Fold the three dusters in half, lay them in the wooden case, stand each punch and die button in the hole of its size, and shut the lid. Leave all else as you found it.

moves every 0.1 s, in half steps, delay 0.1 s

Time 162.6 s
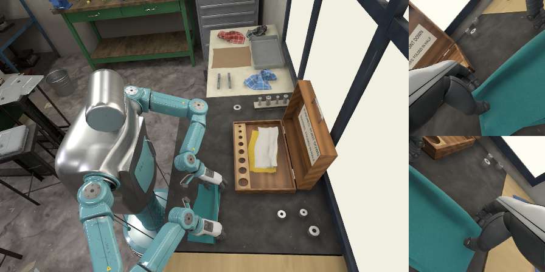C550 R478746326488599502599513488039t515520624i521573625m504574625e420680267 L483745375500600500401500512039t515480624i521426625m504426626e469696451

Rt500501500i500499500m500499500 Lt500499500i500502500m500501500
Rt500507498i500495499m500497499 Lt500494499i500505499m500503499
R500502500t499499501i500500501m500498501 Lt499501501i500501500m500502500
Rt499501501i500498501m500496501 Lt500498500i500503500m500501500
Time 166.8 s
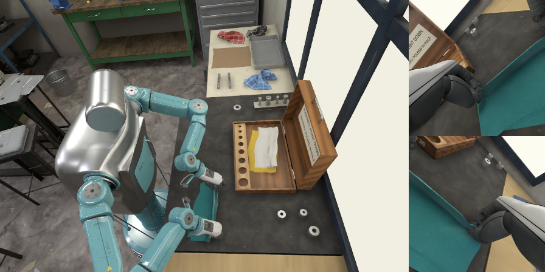C550 R478747327488599502599513488000t517542623i522556625m505553623e420680268 L483745375500600500401500512000t514456621i522447624m504445624e469696451

R501468502499498496500 L498468501500498500500t506470484m501511495e506480498
R504456502499498496500 L499458503e508474497
R506444506499498496500t504533481 L502446503500498500500e509470499
R508438509498496494500i498473486 L506442506502498499500t506470483m501512494
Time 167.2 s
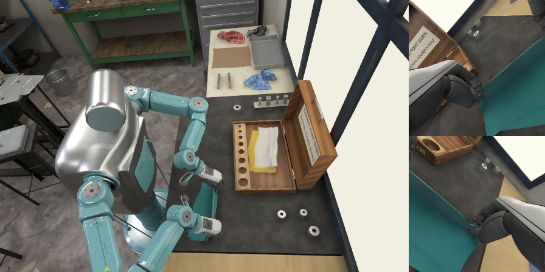C550 R478741327490599501599510489000t517542623i521556626m504552623e420678267 L483739375500600500401500511000t514455622i522447625m504445624e470692451

R513432513498496494500 L512436511501498497500t506469483i497524488
R519432519499498496500 L515436516e510456515
R524436525499500496500 L521438525500498500500i497525487e511440524
R527442527499500496500 L524444530500498500500t507469482m500513494e507446529
